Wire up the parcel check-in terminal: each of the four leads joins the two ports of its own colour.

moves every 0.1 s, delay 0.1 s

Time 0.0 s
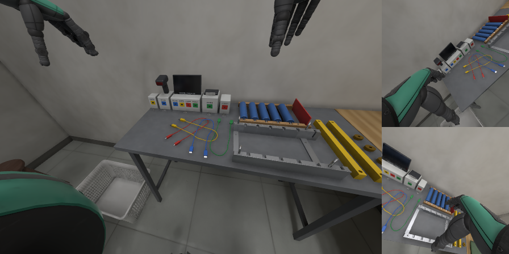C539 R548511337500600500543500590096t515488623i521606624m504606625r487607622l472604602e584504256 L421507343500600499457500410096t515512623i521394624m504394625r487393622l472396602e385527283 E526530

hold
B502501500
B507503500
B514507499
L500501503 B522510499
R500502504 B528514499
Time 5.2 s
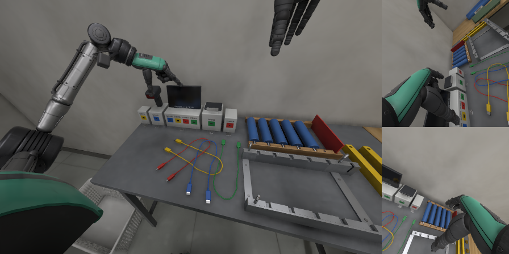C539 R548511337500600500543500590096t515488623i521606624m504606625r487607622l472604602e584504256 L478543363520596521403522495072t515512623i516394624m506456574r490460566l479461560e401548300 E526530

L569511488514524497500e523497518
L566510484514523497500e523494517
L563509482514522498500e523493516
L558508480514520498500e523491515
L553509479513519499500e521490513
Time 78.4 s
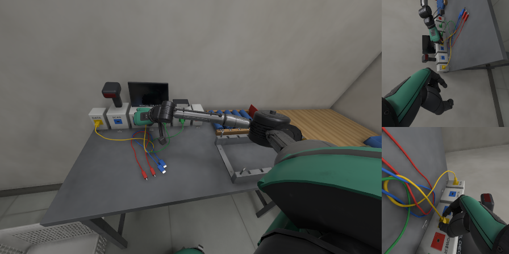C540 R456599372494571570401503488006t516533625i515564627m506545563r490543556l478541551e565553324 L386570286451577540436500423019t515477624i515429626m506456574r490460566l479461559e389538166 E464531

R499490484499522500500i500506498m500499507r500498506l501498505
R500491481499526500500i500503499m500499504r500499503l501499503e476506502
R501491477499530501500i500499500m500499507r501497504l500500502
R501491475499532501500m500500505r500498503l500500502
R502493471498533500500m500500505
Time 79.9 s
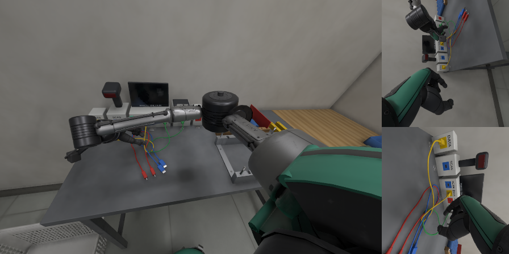C540 R462591339563574526461501592016t515525625i515569625m507543574r490540566l479539559e523540325 L386570286451577540437500423019t515477624i515429626m506456574r490460566l479461559e389538166 E464531

R506504471499534501500e464462481
R506506472499534501500e471476482
R506507475499533501500e475484483
R506508477499533501500e481491486
R505509479499534501500e485497489
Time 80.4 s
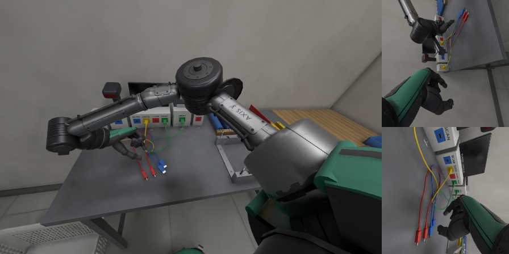C539 R465593324565575490515500599016t515525625i515569625m507543574r490540566l479539559e507523317 L386570286451577540437500423019t515477624i515429626m506456574r490460566l479461559e389538166 E464531

R505509482499533501500e490501493
R504509486499530501500e495504497
R504509490500526501500e499507501
R504508493500522500500e501508502
R503507496500518500500e502508503
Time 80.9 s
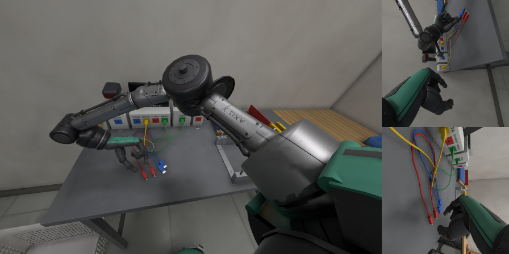C539 R467598315549576459564500577016t515525625i515569625m507543574r490540566l479539559e503523313 L386570286451577541437500423019t515477624i515429626m506456574r490460566l479461559e389538166 E464531

R502507497499514500500e502507502
R502509498499510500500
R500507499
R500507500
hold
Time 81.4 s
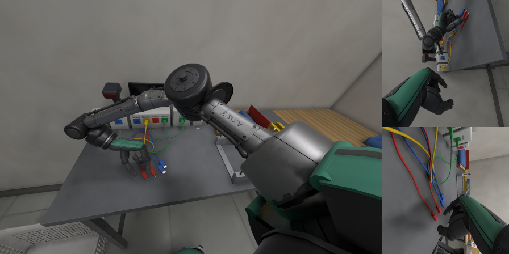C539 R467602313539576448580500560016t515525625i515569625m507543574r490540566l479539559e504527314 L386570286451577540437500423019t515477624i515429626m506456574r490460566l479461559e389538166 E464531

hold
hold
R498506502
R496513503501501501500
R497516503
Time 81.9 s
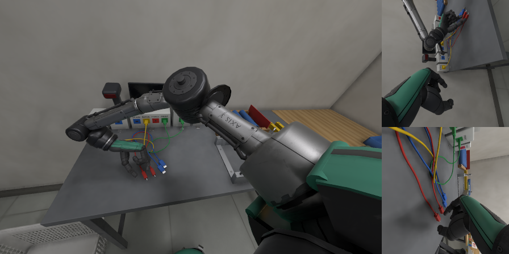C539 R467605314539576449579500561016t515525625i515569625m507543574r490540566l479539559e503528314 L386570286450577541437500423019t515477624i515429626m506456574r490460566l479461559e389538166 E464531

R499514502
R500511501
R500508500
hold
Rt501501500
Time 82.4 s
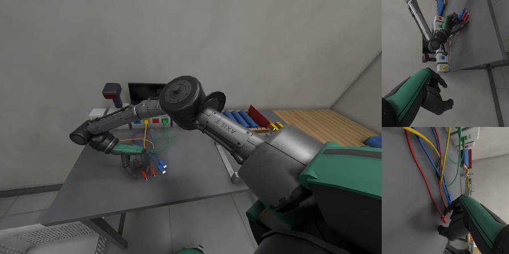C539 R466609315538577449580500560016t514525624i514569625m507543574r490540566l479539559e501532314 L386570286450577541437500423019t515477624i515429626m506456574r490460566l479461559e389538167 E464531

hold
Ri501499501
Rt501503500i501498500
R499506500t501505500i501495500
R499505500i501495500
R499505500t501506500
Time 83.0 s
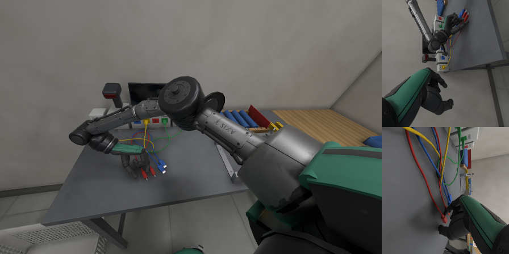C539 R466609315539577449580499560014t514527625i514569626m507543574r490540566l479539559e501533313 L386570286450577541437500423019t515477624i515429626m506456574r490460566l479461559e389538167 E464531

R499505500t501505500i501493500
R499504499t501505500i501492500
Rt501505500
Rt500505500i501489499
Rt500505500i502488499
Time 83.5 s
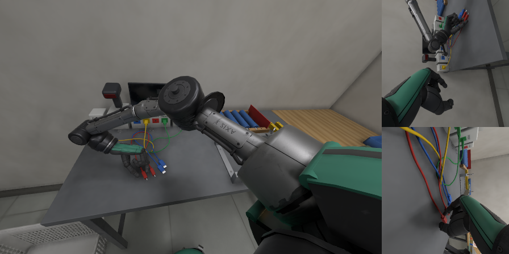C539 R466609315539577449580499560006t515534625i514568627m507543574r490540566l479539559e501532313 L386570286450577541437500423019t515477624i515429626m506456574r490460566l479461559e389538166 E464531

Rt500505500i502487499
Rt500505500i502486498
Rt500505500i502484498
Rt501504498i503483496
R499504498499499501500t501509496i504478494m500500498r500500498l500500498
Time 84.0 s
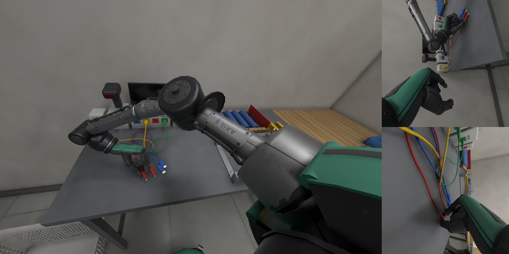C539 R466609315539577450580499560000t515540625i514565628m507544574r490540566l479539559e500532313 L386570286450577541437500423019t515477624i515429626m506456574r490460566l479461559e389538166 E464531

R499500498499497501500t502514494i505472491m500500497r500500497l501500497
R498495498499493502500t501515494m500500497
R498491500499488502500m500500497r500500497l501501497
R499490501500484501500m500500497r500500497
R500488503501480501500t503512496i499482494m500500497l500500498
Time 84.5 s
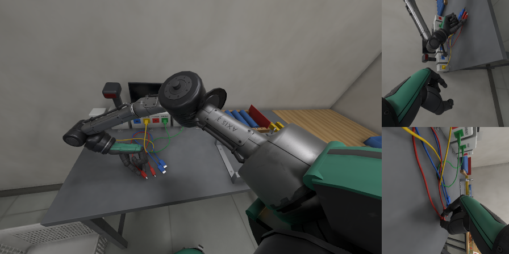C539 R466606315544577454572500569000t514540624i519560628m507544570r490540562l479540556e501530313 L386570286451577540437500423019t515477624i515429626m506456574r490460566l479461559e389538166 E464531

R500488505501476501500t504508498i498486496m500500497r500500497l500500498e500479498
R500488508500472501500t505508498m500500497l500500498e503477499
R501489509500470500500t504511497m500500497r500501498l500501498e505478500
R502489512501469501500t503514495i502486495m500500497r500501498e509477502
R502491513501469501500t502517494i503485495m500501498l500501499e512478503
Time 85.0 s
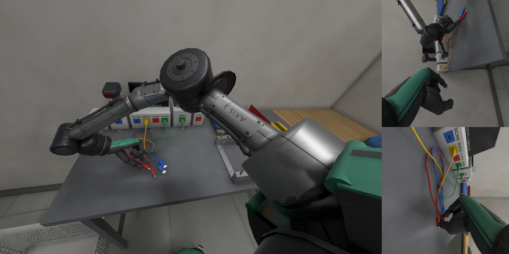C540 R467600320560577478534500594000t517537625i515559627m507544565r490540559l479540553e502520312 L386570286451577541436500423019t515477624i515429626m506456574r490460566l479461559e389538166 E464531

R502492515501469501500t502518493i503483494m500501498r500501498l500501499
R503494517501469501500t501518493i503481494l500501499e522490512
R504496519501469501500i503479492e529499518
R504497520501469501500r499501499e531498517
R504497521501469501500
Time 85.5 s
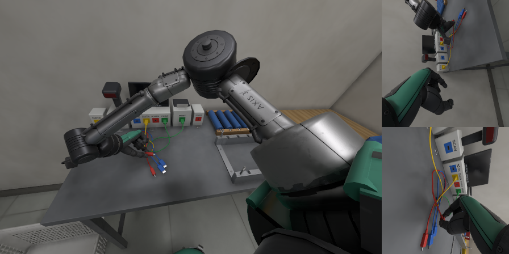C540 R468597330561578513479500598000t517539625i515560627m507545563r490542557l478542551e512513317 L386570286451577541436500423019t515477624i515429626m506456574r490460566l479461559e389538166 E464531

R505499520501469501500i504479493r499502499e536494513
R505499521501469501500e543504516
R505500522501469501500e550510517
R505501523501469501500e555515515
R505501523501469501500e560523512
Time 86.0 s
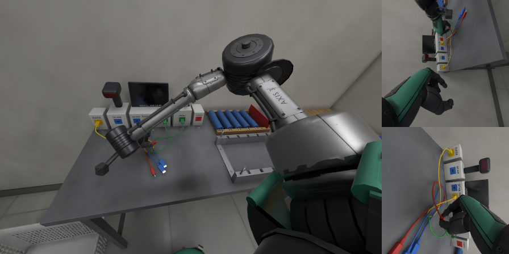C540 R470597342544579543431499572000t516539625i518560628m507545563r489543556l478542551e532512325 L386570286451577541436500423019t515477624i515429626m506456574r490460566l479461559e389538166 E464531

R506501523501469501500e564526507
R506501524501469501500e562525501
R506503523501469501500e555519495
R505502523501470501500e547515492
R504501520501471501500e540511490
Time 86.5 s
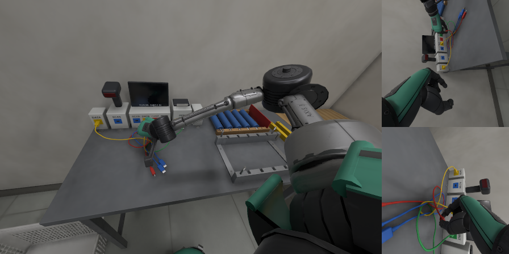C540 R471599353515579560403499525000t516539625i518560628m507545563r489543556l478542551e562524327 L386570286451577541436500423019t515477624i515429626m506456574r490460566l479461559e389538166 E464531

R504505517500474500500e528511492
R502499516501478501500t503518493e519505493
R503503513500482501500e511504496
R501501513500487501500e505502498
R500501514500491500500t503515495i500481494e500502500
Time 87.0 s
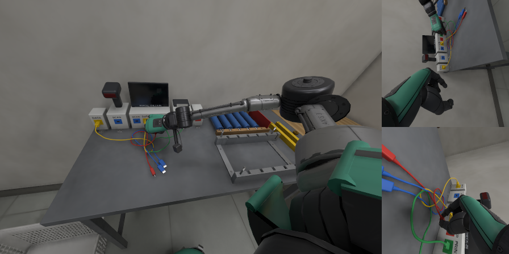C540 R471600361490579561401499485000t516539624i518560628m507545563r489543556l478542551e575527323 L386570286451577541436500423019t515477624i515429626m506456574r490460566l479461559e389537166 E464531

R498500513t503511497i499485495e498502501
R498500510t502509498i499486496
R499500505t501511496i501487496m500500501r500499501
Ri502488497
Rt500512496l501500501
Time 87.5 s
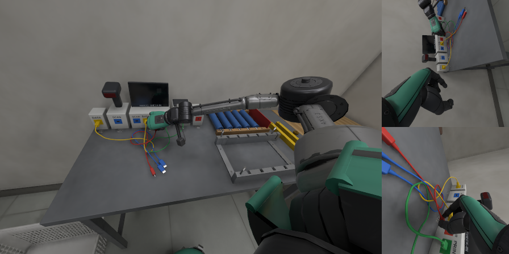C540 R470600366487579560402499479000t518537625i515559627m507545563r490543556l478542551e575527324 L386570286451577540437500423019t515477624i515429626m506456574r490460566l479461559e389538166 E464531

hold
hold
hold
R500498500500496500500e502498499
R501497500500492499500e501495499
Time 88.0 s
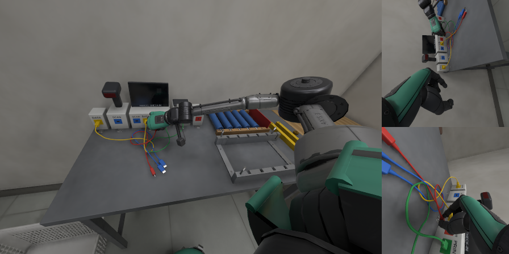C540 R470601366486579560402499479000t518538625i515559627m507545564r490542557l478542552e575527324 L386570286451577541436500423019t515477624i515429626m506456574r490460566l479461559e389538166 E464531

R501495500500490498500e501493499
R500495499500489498500e499495500
R500495500500491499500e500500500
R500496501500493499500
R500498502t499511496i502488496
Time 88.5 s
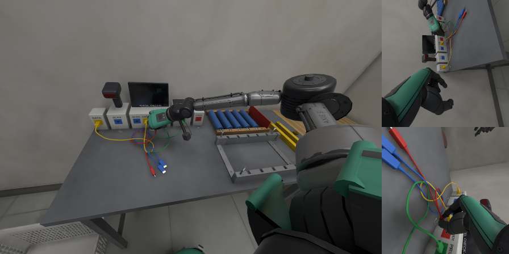C540 R470599366478580556407501463000t518538625i515559627m507545564r490542557l478542552e575526323 L386570286451577540436500423019t515477624i515429626m506456574r490460566l479461559e389538166 E464531

R500499503
R500500503e501505500
R499500503
hold
hold
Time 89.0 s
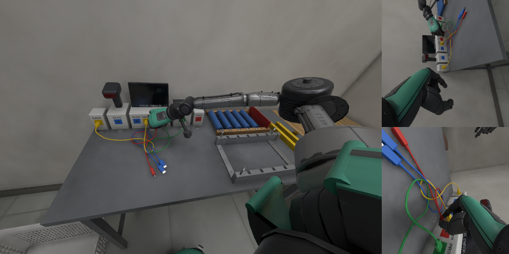C539 R470599367478580556408502461000t517538625i516560627m507545564r490542557l478542552e575527324 L386570286451577541437500423019t515477624i515429626m506456574r490460566l479461559e389538166 E464531

hold
R500500504500499500500
R499500508
R498501510500499499500t499511497
R498500509
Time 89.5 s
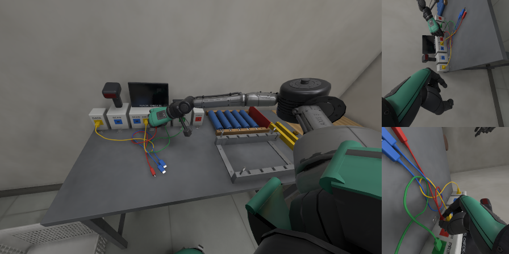C539 R469599369477580555408502460000t517538625i516560627m507545564r490542557l478542552e574528324 L386570286451577541437500423019t515477624i515429626m506456574r490460566l479461559e389538166 E464531

R499500508
R499499507
R499500506
R499500506
R499500504
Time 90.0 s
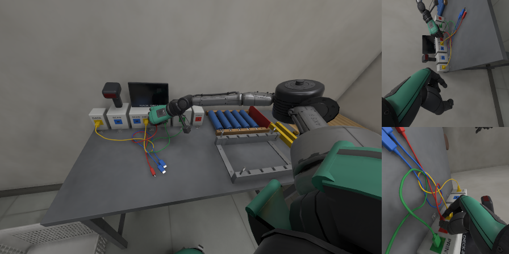C539 R469599373477580555409502459000t516538625i516560627m507545564r490542557l478542552e572529325 L386570286451577541436500423019t515477624i515429626m506456574r490460566l479461559e389538166 E464531

R500500503
R500500503
Rt499513496
Rt499515495i502486496
Rt499516494i502484496m500500499r500501499l500500499
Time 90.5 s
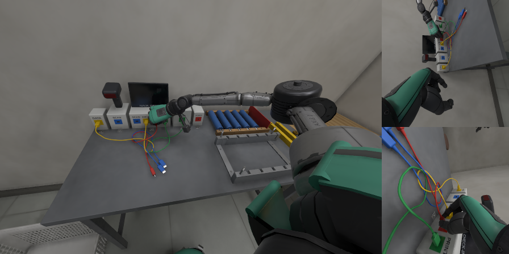C539 R468599374477580555409502459000t517538625i516560627m507545564r490542557l478542552e571530325 L386570286450577541437500423019t515477624i515429626m506456574r490460566l479461559e389538166 E464531

Rt499517493i503482494
Rt499518493i503479493
Rt500522491i504474490
Rt502532484i507464483
R501500502t503536480i507460479
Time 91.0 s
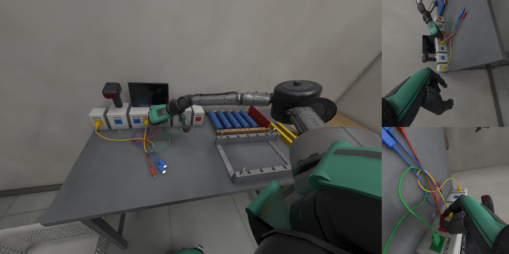C539 R468599374477580555409502459000t515540624i519560628m507545563r490543556l478542551e571530325 L386570286451577541437500423019t515477624i515429626m506456574r490460566l479461559e389538166 E464531

R502500500t505529486i502467485
Rt509529486i504467485
R502499501t513532483i506464482
Rt514536481i507461480
R500500502t514533483i506464482
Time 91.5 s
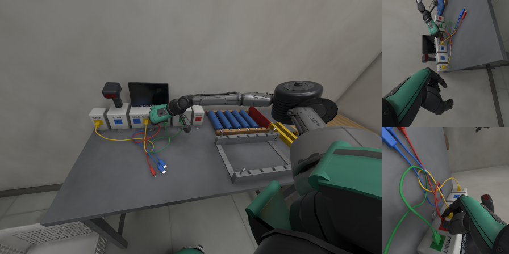C539 R469599374477580555409502459000t509541623i517559627m507545563r490543556l478542551e572530325 L386570286451577541437500423019t515477624i515429626m506456574r490460566l479461559e389538166 E464531

Rt514534482i507461480
R498499503t514535481
R498499504t514535481i507462480
R498500505t514535481
hold
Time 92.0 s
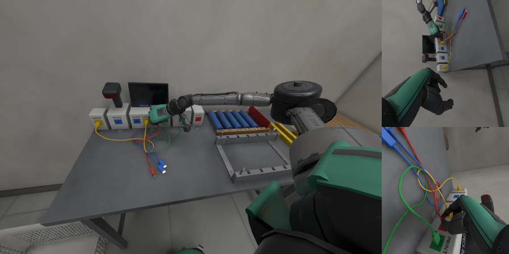C539 R469599375477580555409502459000t511540624i516559627m507545563r490543556l478542551e571531325 L386570286450577541437500423019t515477624i515429626m506456574r490460566l479461559e389538166 E464531

R499500505
hold
hold
Rt512536480i507462481
R501501504t511534482i506465483
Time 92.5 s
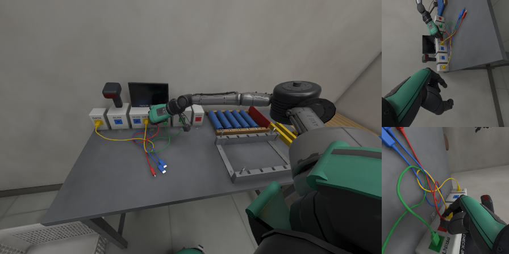C539 R468599375477580555409502459000t514540624i516559627m507545563r490543556l478542551e571531326 L386570286450577541437500423019t515477624i515429626m506456574r490460566l479461559e389538166 E464531

R502501499t511530485i505469486
R503501493t509527488i504472489
R503501486t504524489i505475490e507492497
R502499483t496515494i503482494m500500499r500500499e507492497
R502499485t491508498i502486496e504493498
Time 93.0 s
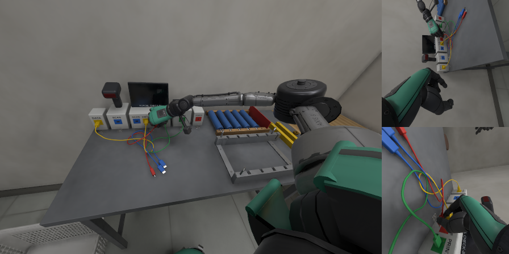C540 R469599371477580555409502459000t526542624i515559627m507545563r490543556l478542551e573529324 L386570286451577540436500423019t515477624i515429626m506456574r490460566l479461559e389538166 E464531

R502500490t490507498
R501500494i502486496
R501500496t495511496i502487496m500500501r500500501
Rt498512496
hold
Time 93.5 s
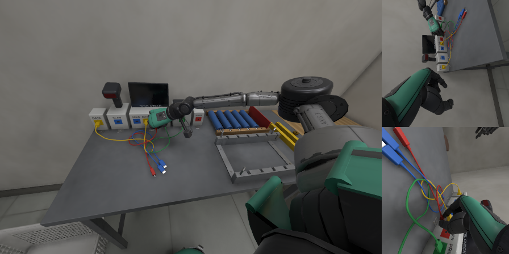C539 R470599367477580555409502460000t517538625i515560627m507545563r490543556l478542551e574527324 L386570286451577540437500423019t515477624i515429626m506456574r490460566l479461559e389538166 E464531

Rm500500501l501500501
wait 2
R500500500502500501500
R500500500504501502500e503502499
R499501501507503503500e504507499
R498501502509504503500
